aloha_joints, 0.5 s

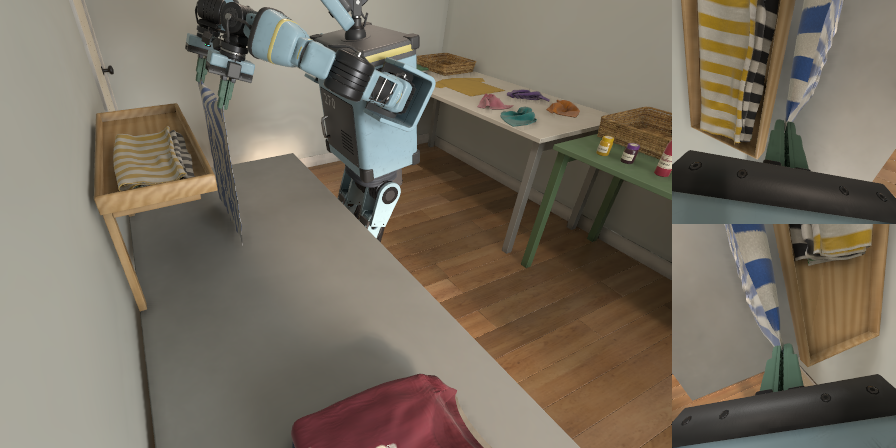R joints 125 24 -91 84 96 -93 -31, 524 -111 1278, 34 0 -94, 94 1 34, 2. L joints 123 37 -87 89 94 -95 -38, 521 204 1283, 34 0 -94, -94 0 -34, 2. Torso joints 514. Base. Camera 715 1285 1611, -36 -75 -56, -90 44 0
[2.152, 0.648, -1.526, 1.562, 1.639, -1.664, -0.656, 0.02, 2.180, 0.422, -1.582, 1.469, 1.669, -1.620, -0.534, 0.02, 0.514, 0.000, 0.000, 0.000]

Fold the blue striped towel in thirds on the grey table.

[2.113, 0.679, -1.531, 1.636, 1.639, -1.654, -0.613, 0.01, 2.143, 0.447, -1.588, 1.543, 1.666, -1.611, -0.487, 0.01, 0.514, 0.000, 0.000, 0.000]
